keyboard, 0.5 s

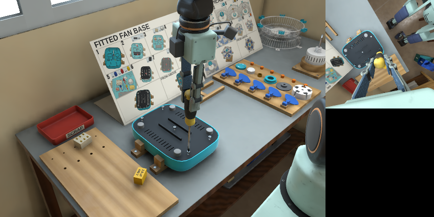R 63 438 636, 0 100 1, 40 1 -92, 31. Base. Camera 1469, -1 59 81, 100 1 0

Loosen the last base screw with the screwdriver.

> f1 q18 x9
